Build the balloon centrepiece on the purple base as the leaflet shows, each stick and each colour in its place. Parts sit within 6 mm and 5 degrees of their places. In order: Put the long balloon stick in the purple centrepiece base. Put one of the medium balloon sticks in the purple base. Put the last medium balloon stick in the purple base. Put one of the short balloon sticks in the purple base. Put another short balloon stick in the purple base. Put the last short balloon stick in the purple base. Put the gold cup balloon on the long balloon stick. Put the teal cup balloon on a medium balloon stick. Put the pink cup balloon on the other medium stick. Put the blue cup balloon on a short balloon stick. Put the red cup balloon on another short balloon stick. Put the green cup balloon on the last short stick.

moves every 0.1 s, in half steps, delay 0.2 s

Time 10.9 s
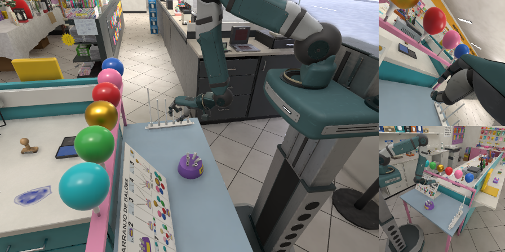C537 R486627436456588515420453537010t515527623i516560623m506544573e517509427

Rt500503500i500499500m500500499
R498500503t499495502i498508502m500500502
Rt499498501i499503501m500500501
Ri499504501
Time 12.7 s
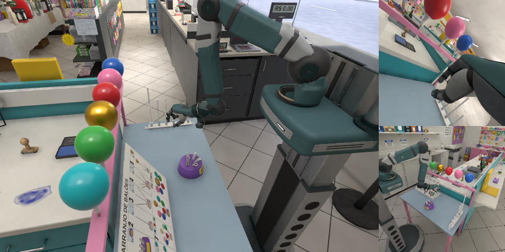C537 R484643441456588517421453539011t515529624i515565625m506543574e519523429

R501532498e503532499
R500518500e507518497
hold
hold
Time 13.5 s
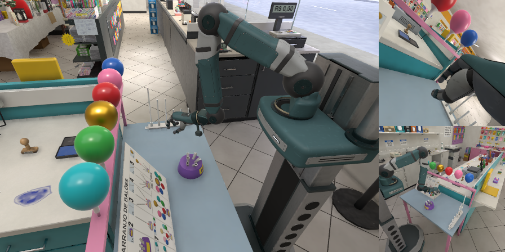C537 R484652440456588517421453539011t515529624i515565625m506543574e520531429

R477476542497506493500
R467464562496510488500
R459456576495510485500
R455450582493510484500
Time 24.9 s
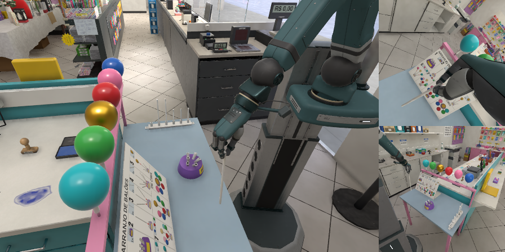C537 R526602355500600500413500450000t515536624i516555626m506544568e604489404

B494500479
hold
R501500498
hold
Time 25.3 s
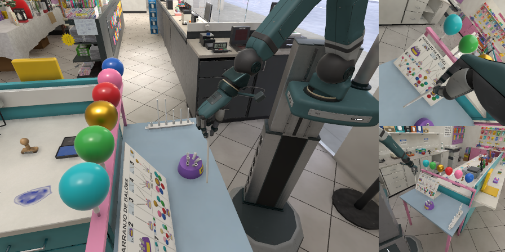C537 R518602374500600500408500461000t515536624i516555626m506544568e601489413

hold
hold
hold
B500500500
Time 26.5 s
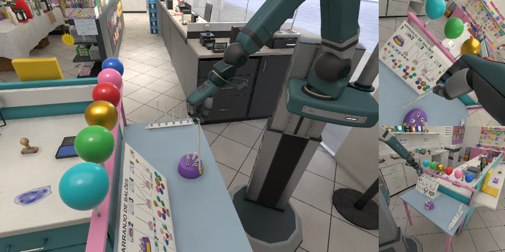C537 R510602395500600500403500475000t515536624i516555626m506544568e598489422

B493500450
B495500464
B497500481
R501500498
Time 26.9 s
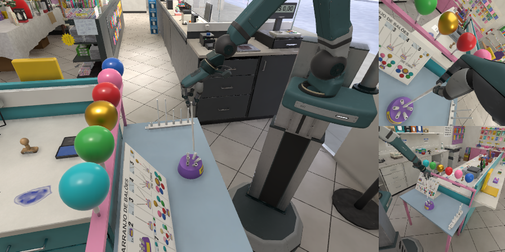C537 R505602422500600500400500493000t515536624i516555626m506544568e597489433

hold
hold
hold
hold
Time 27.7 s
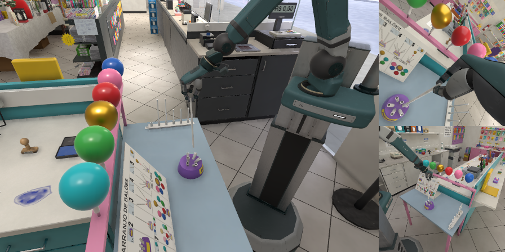C537 R504603427500600500400500496000t515536624i516555626m506544568e595489434

R498552496
R501544498
R502532501
R501518503
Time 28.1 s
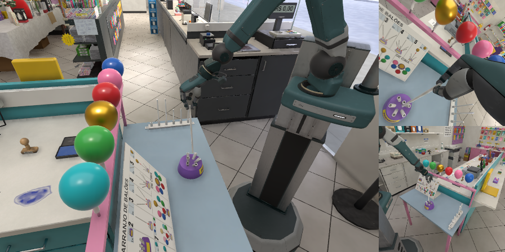C537 R504612426501600500400501496000t515536624i516555626m506544568e590492434

hold
hold
hold
R501498498500500504500
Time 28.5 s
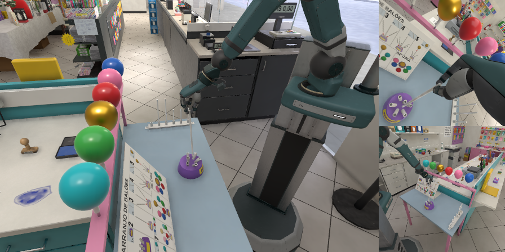C537 R504616426500600500400500496000t515536624i516555626m506544568e587494434

R503498499498500511500
R502500501498502511500
R502500501498502511500
R502502501
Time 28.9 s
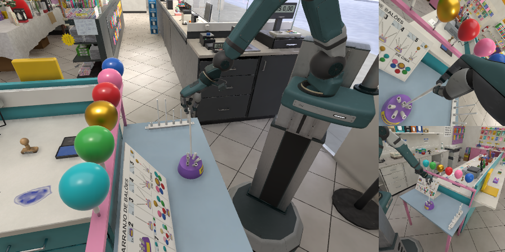C537 R504616426496600499400496496000t515536624i516555626m506544568e587494434

R500504500
hold
hold
hold
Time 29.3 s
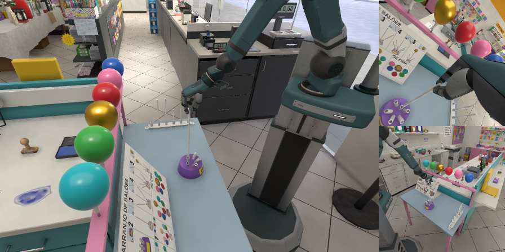C537 R504617427492600499400492497000t515536624i516555626m506544568e587494434

hold
R500502500499500502500
R500506500
R500506500
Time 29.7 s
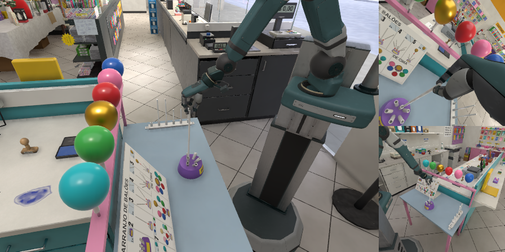C537 R504617426492600499400492497000t515536624i516555626m506544568e587494434

R500506500
R502506501
R502506501
R500508500
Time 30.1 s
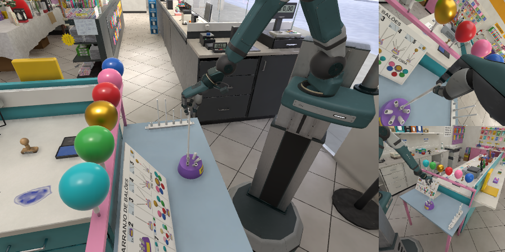C537 R504618426491600498400491497000t515536624i516555626m506544568e586495434

R500508500
hold
hold
R500500500
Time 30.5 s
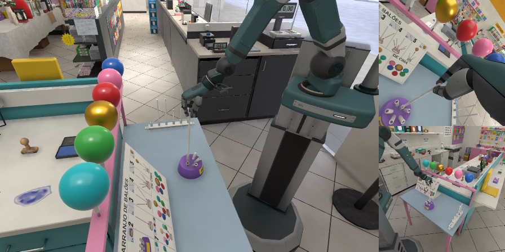C537 R504619426491600498400491497000t515536624i516555626m506544568e585495434

hold
hold
R500506500
R500512500
R500514500
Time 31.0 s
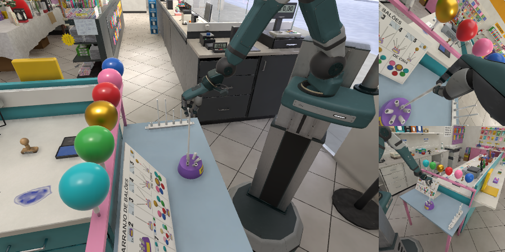C537 R504620426491600498400491497000t515536624i516555626m506544568e584496434

R500516500
R500514500
R500512500
R500510500
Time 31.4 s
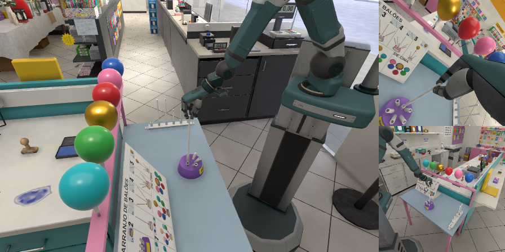C537 R504623426491600498400491497000t515536624i516555626m506544568e582497434

R500506500
hold
R502502501t501503500
Rt500501500i500499500
Rt500499500i500501500
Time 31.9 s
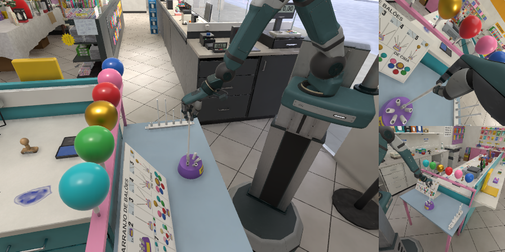C537 R504625426491600498400491497000t515536624i516555626m506544568e581498434

Rt500497500i500503500
Rt500495500i500505500
Rt500492500i499510499m500500502
Rt500496500i499507500
Rm500501503
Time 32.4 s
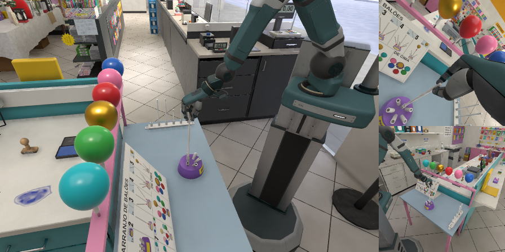C537 R504625426491600498400491497004t515533625i516559626m506544568e580498434

Ri499500500m500500502
Rm500500502
Rm500500502
Rm500500502
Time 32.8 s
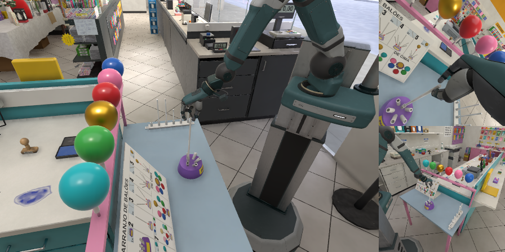C537 R504625426491600498400491497010t515529625i515565626m506544571e580498434

Rm500500502
hold
R500496500t500499500i500501500
R500480500
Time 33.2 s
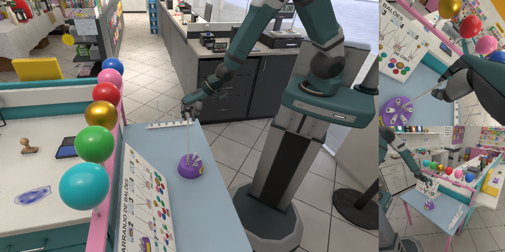C537 R504625426491600498400491497009t515529625i515564626m506544574e580498434

R499462502
R499454506500502500500
R494454513500504500500
R483460527500506500500
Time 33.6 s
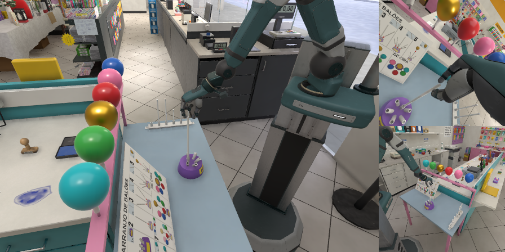C537 R504619427491600498400491498011t515529625i515565626m506544574e586495434

R473470544501510498500
R462484566499514497500
R454498584499516497500
R451508592501518498500
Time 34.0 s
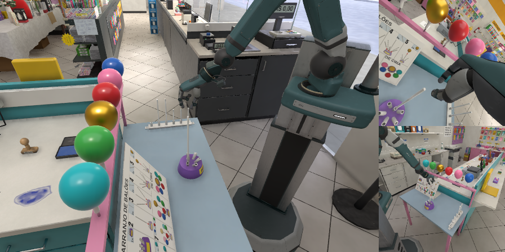C537 R501612432491600499400492502011t515529625i515565626m506544574e588493436

R450512594501516498500
R452516595501516498500
R452520595501516498500
R452524595501514498500
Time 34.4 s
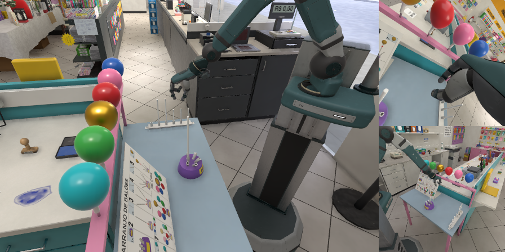C537 R490613451494600500401494515011t515528625i515565626m506544574e582497443

R452526595501514498500
R453526593501514498500
R453526593501512498500
R454528591501512498500
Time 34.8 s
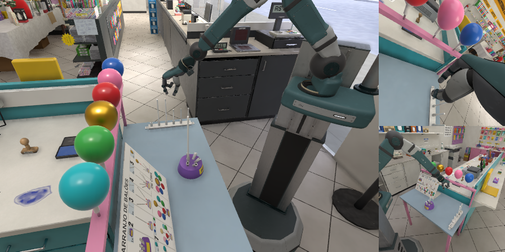C537 R480618471496600500403496526011t515528625i515565626m506544574e573506451

R452532590500512500500
R452534590500510500500
R454538587501510498500
R456546584501508498500
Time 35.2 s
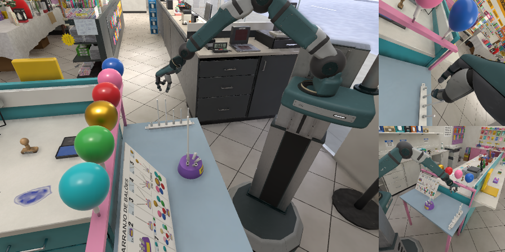C537 R468625493498600500407498536011t515528625i515565626m506544574e563523462

R460552578500508500500
R467556562502506501500
R480558541502504501500
R489552522
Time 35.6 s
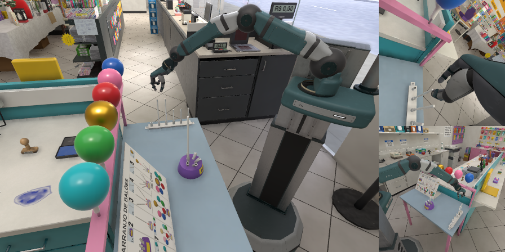C537 R459635510500600499409501542011t515528625i515565626m506544574e557543470

R495542509
R498524503
R500508500
hold
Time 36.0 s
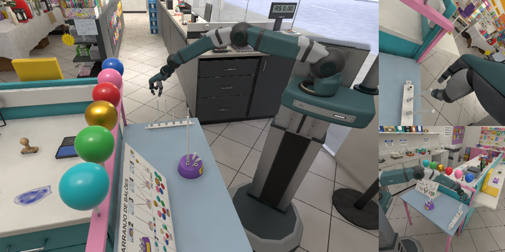C537 R457645514500600500410500543011t515528625i515565626m506544574e556552472

hold
R501518498t500501500
R503534499i500499500
R503538499
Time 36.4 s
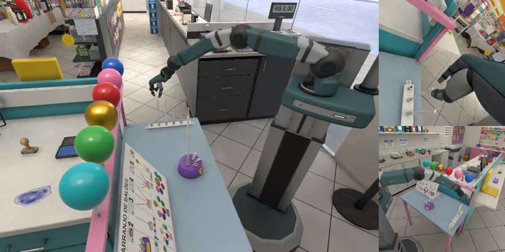C537 R457646514500600500410500543011t515528625i515565626m506544574e555553472

R500534500
R500522500
hold
hold
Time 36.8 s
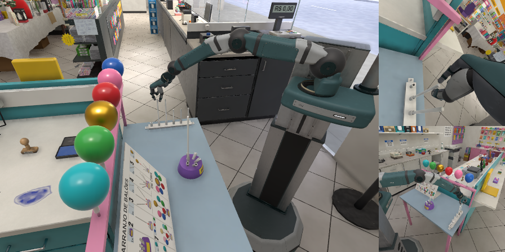C537 R457654514500600500410500543010t515529625i515564626m506544574e555559472

Rt500506500i501494500
hold
Ri501494500
Rt500505500i501494500
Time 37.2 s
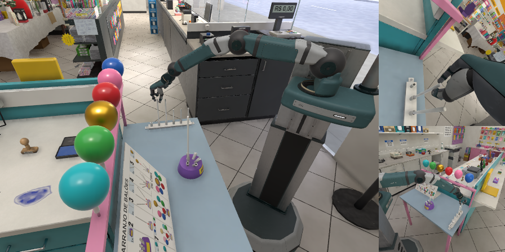C537 R457655514500600500410500543004t515533625i516560626m506544574e555559472

Rt499505500i500494500
Rt499505500i500494500
Rt500503498i500496498
Rt501504498i501495498m500500498
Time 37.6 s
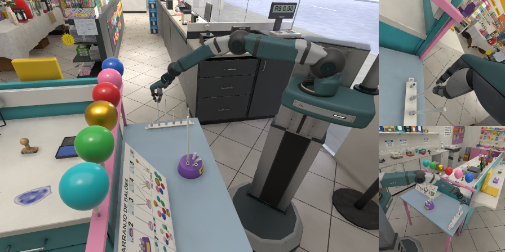C537 R457654514500600500410500543000t515536625i516556627m506544574e555559472

Ri501496498m500500497
Ri500498498m500500497
Ri500499499m500500497
hold
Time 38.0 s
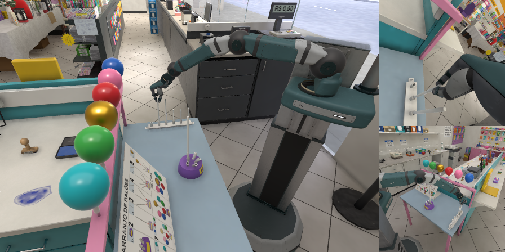C537 R457654514500600500410500543000t515534625i517552626m506544571e555559472

hold
R501480498
R501460498
R499450495
R499448486500498500500i500500499m500500499
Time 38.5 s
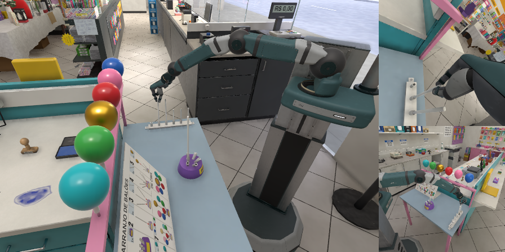C537 R457653514500600500410500543000t515534625i516552626m506544570e555557472

R499446467501492498500
R503450445503486495500
R511458425506480494500
R518466408506476494500
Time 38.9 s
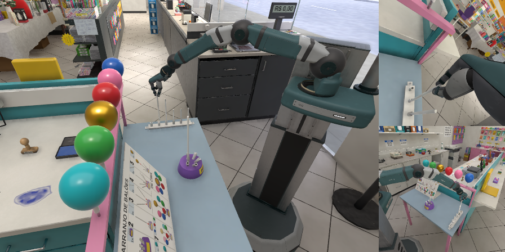C537 R457641509500600501408500539000t515534625i516552626m506544569e556544469

R523472400507474492500
R524478395507472492500
R524484395507472492500
R525488396507472492500
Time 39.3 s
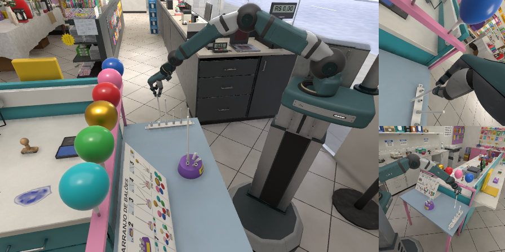C537 R461634492504600506403502524000t515534625i516552626m506544569e558532462

R528490396507470492500
R528490396507470492500
R529492394509468494500t502507498i500500499
R529492394509468494500
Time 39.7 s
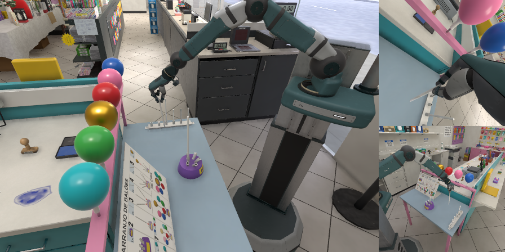C537 R467631468506599514400507500000t515534625i516552626m506544569e561521449

R529492394507468492500
R529494394509468494500
R531496395509466494500
R533494396509466494500
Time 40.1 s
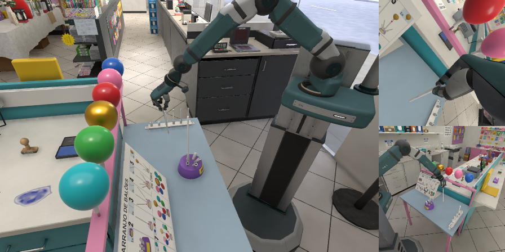C537 R473629448506598521403511479000t515534625i516553626m506544569e563516442

R537496396509466494500
R539496397509466494500
R541500401509466494500
R545502403508466495500
